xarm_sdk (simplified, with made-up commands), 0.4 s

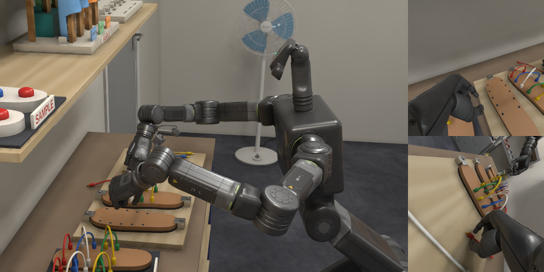R 590 -76 38, 34 -1 -94, 0 100 -1, 9, tips 15 30 124, 15 64 125, 6 43 71, -10 40 63, -22 40 56. L 585 320 152, -7 -47 -88, -99 15 0, 10, tips 15 -29 124, 15 -64 126, 6 -44 74, -10 -40 66, -21 -39 60. Base. Camera 469 1746 911, -6 -93 -37, -100 5 3
right.set_servo_cartesian([590.5, -75.9, 37.8, -179.6, 19.7, -179.7])
right.set_gripper_position(77)
right.move_thumb(15.1, 30.1, 124.0)
right.move_index(15.3, 64.1, 125.2)
right.move_middle(6.1, 43.5, 70.7)
right.move_ring(-9.9, 40.1, 62.7)
right.move_little(-22.0, 39.6, 56.3)
left.set_servo_cartesian([585.1, 320.0, 152.4, -179.8, -28.1, -98.8])
left.set_gripper_position(87)
left.move_thumb(15.3, -29.1, 124.3)
left.move_index(15.0, -64.1, 125.7)
left.move_middle(6.3, -43.7, 74.4)
left.move_ring(-9.6, -40.5, 66.0)
left.move_little(-21.4, -38.9, 59.8)
base.move(0.0, 0.0, 0.0)

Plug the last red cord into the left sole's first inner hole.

right.set_servo_cartesian([636.0, -81.8, 57.4, -179.3, 26.8, -182.1])
right.set_gripper_position(74)
right.move_thumb(15.4, 30.0, 124.0)
right.move_index(15.2, 63.8, 125.1)
right.move_middle(6.3, 43.3, 73.2)
right.move_ring(-9.9, 40.2, 65.4)
right.move_little(-20.9, 39.5, 59.1)
left.set_servo_cartesian([585.2, 319.9, 152.4, -179.7, -28.1, -98.8])
left.set_gripper_position(90)
left.move_thumb(15.4, -29.8, 124.5)
left.move_index(14.8, -64.7, 124.9)
left.move_middle(6.3, -43.6, 74.5)
left.move_little(-21.2, -38.9, 59.9)
